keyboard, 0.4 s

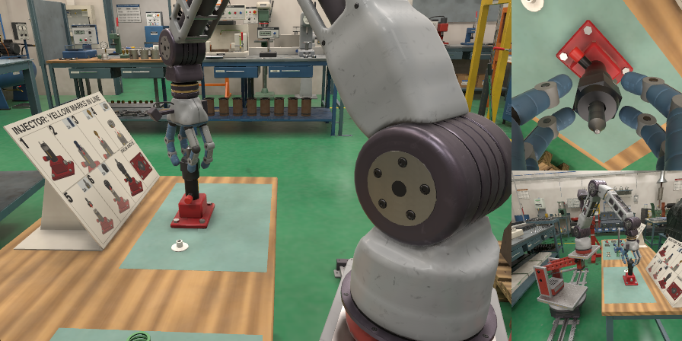R -155 288 856, -1 100 2, -69 -2 72, 44, tips 18 -30 146, 18 30 147, -18 30 147, -18 -30 146. Base. Camera 432, 0 34 94, 100 1 0

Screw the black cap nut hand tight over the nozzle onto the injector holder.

> q51
